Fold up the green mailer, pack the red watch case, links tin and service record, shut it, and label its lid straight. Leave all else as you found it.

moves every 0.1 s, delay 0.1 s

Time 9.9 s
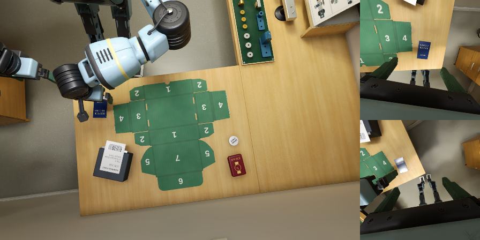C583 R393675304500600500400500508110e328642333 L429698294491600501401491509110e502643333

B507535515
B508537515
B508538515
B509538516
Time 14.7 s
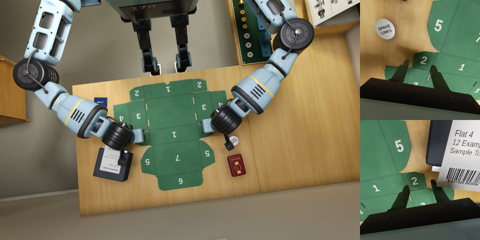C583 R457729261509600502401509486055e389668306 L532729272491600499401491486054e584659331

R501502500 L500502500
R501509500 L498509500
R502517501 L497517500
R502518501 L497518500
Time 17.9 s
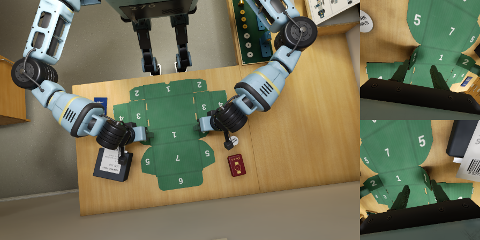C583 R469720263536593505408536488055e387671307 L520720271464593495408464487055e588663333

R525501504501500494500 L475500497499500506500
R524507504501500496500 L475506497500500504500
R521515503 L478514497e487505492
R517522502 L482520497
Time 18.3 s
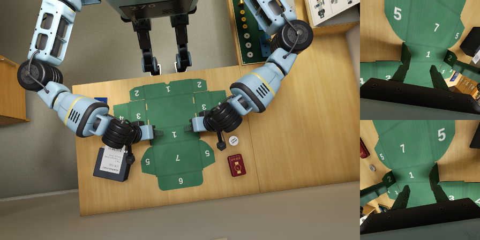C583 R479720265543590506411543488055e392673306 L510720270457590494411457488054e583665330

R511519500499500500500 L489518498
R503519501499500502500 L497520500500500499500
R500519501500500502500 L500520501500500498500
R499518499500500502500 L501518500500500498500
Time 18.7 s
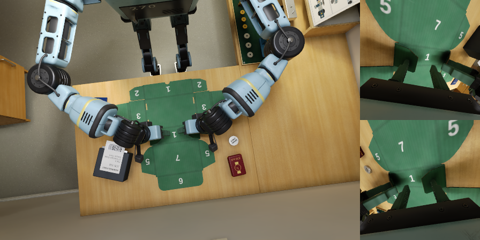C583 R483728266542591505410542488055e396677306 L506729270458591495410458487054e580668329

R499512499 L501512499500500498500
R498505500 L502505500
R495496499500500502500 L505495500500500498500
R490488499500500505500 L510487501501500496500
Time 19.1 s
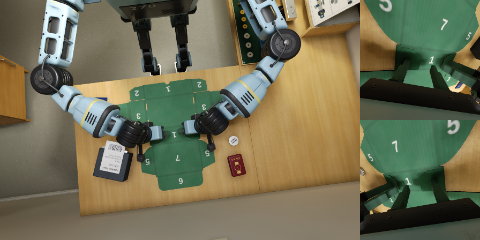C583 R482731265539592505409540488055e396677306 L507732270461592495409460487054e580669329

R483484498499500507500 L516484502501500493500
R478487497498500510500 L522487504501500490500
R476493497498500512500 L524493504502500488500
R477496500498500513500e498484499 L522497507502500487500
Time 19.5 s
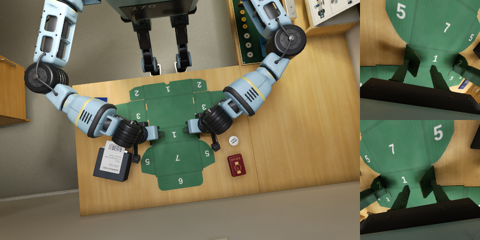C583 R474726264528596503405529487055e394671305 L515726271472596496405471487054e581662329

R479500519499500512500e489486502 L515501524502500488500
R480502540499500510500 L508502544502501490500
R478504550499500508500 L507503554501501492500e521488514
R476503550499500505500 L509503554501500494500e522490516
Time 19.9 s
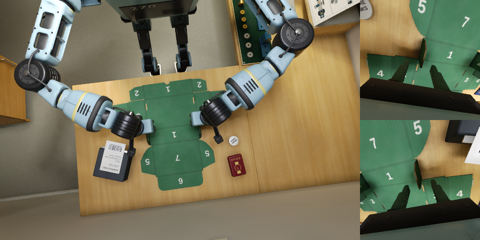C583 R464727278511599501402511487055e386667307 L521727286489599498401489487054e587657333

R475506548500500503500 L510506553e524496519
R476509547 L510509552e525500521
R481512548 L506512552e520503518
R485513547 L502514549
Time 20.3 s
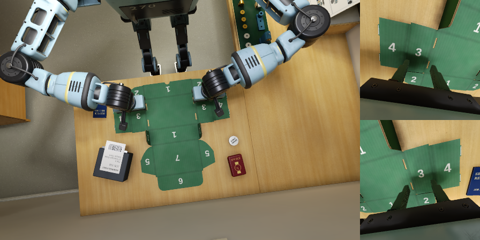C583 R455729296508600500401508487055e373668313 L525730306491600499401491487054e598656342

R491512532 L499512534
R497510515 L499510516
R500511505 L499511504
R502511501 L498511500
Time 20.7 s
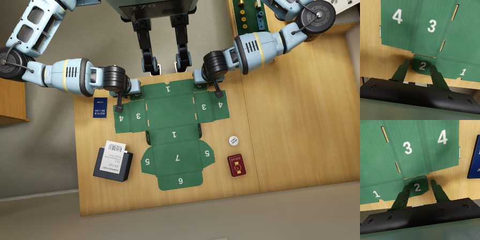C583 R451735308508600501401508487055e370671316 L525735319491600499401491487054e600659344

R505507500 L495507499
R506503501 L493502499
R508502501 L492502499
R508501501 L493501498
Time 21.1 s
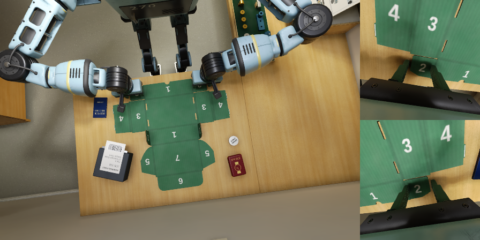C583 R453736308507600501401507487056e372672314 L523736319492600499401492487055e598660342

hold
hold
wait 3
R503496500 L497496499
R503491500500500497500 L497490499
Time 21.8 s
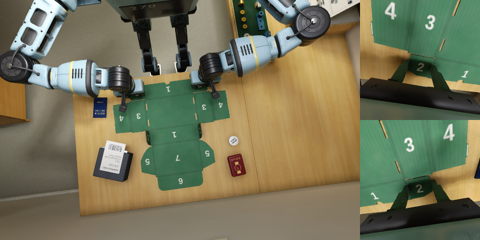C583 R454736309507600501401507487056e373672314 L523736319493600500401493486056e597660341

R505484500500500494500 L496483498498500505500
R508479501501500491500 L493479499498500509500
R511477502502500487500 L489477498498501514500
R515477502502499484500 L486477498498501516500e515497516
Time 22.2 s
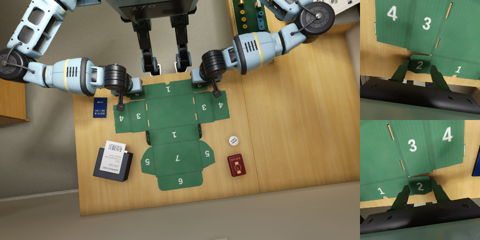C583 R456728309518598502402518487056e369669316 L521728318482598498403482487056e601658346

R518480502502499483500 L483479497497500516500e511499513
R522483503502500484500 L479482497498500515500e506502507
R524489503502500487500 L477488496499500513500e502504501
R525494503502500491500 L476493496499500510500
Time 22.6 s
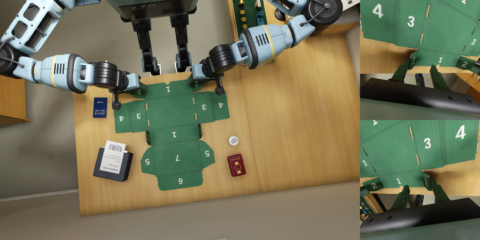C583 R462720310536593504408536487055e366669318 L514720317464593495407464488055e604658349

R526501503502500494500e513504491 L475500496499500507500
R526508503501500495500 L475506496
R522516503 L479514497500500502500
R517521502 L483520497
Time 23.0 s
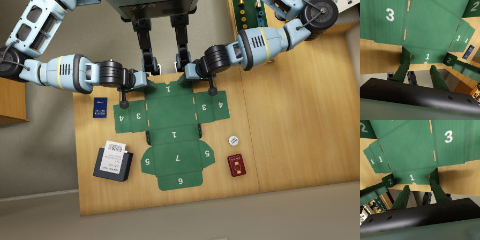C583 R472720311543590506411543488055e373672314 L504720316458590495410457488055e599660343

R510518501499500500500 L489518497500500500500
R504519500499500501500 L496520500500500499500
R500520500500500502500 L500520500500500498500
R499518499500500502500 L501518500500500498500
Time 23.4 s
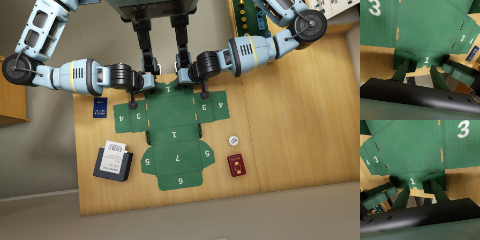C583 R476729311542591505410542488055e376676313 L500729316458591495410458488054e596665340

R499511499 L501511500
R498504500500500501500 L502504500500500499500
R495496499500500503500 L506495500500500498500e502491501
R489489498500500505500 L511487501501500495500
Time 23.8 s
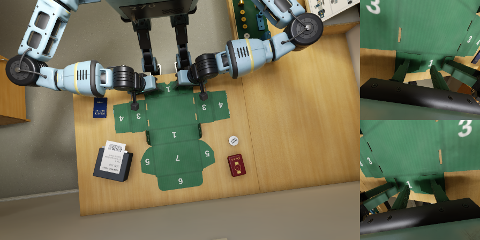C583 R476732311540592505409540488054e376677313 L501732316460592495409460488054e595664340

R483485498499500507500 L516484502501500493500
R478487498498500510500 L520487504501500490500
R477492497498500512500e499482498 L523493504502500488500
R478497493498500513500 L524498500502500487500
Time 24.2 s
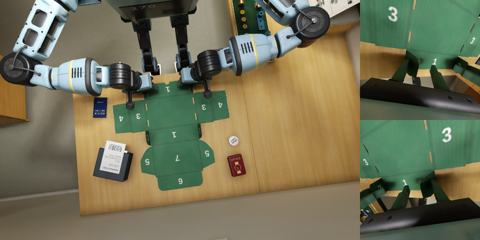C583 R468726310528596503405528487055e375670313 L509726317472596496405471487054e597658341

R484500477499500512500 L522501483502500488500
R489501462499500509500 L521502466502500490500
R481504459499500507500 L529504465501500493500
R470505464499500505500 L538505474500500495500e509497509
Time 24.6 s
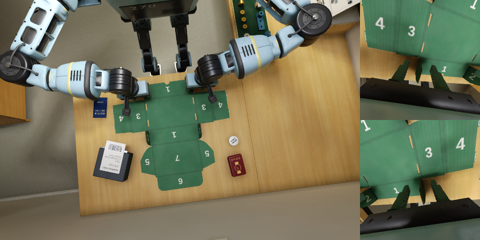C583 R461726299513599502402513487055e377667311 L519727308487599499402487487054e595656339

R463506471499500503500 L544506482500500497500
R461507475 L544506486
R459511478500500501500 L546511489500500499500
R462511481 L543512491
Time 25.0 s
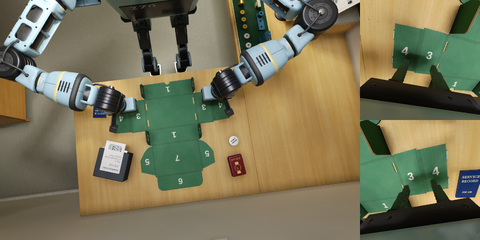C583 R442730285509600501401509487055e367667317 L540730299491600499401491487054e603657347

R475512489 L528512496
R490511496 L511511499
R499511499 L501511500
R501511500 L498512500
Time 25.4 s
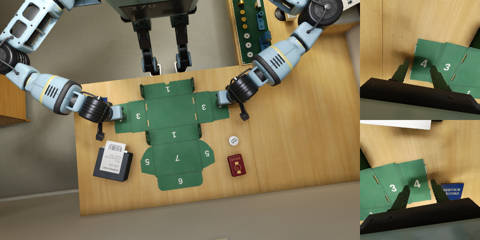C583 R436734283509600501401509487055e364669320 L547734298491600499401491487054e606659350

R504508501 L495508499e496500495
R507503501 L493502499
R508502501 L492501499
R508501501 L494501499
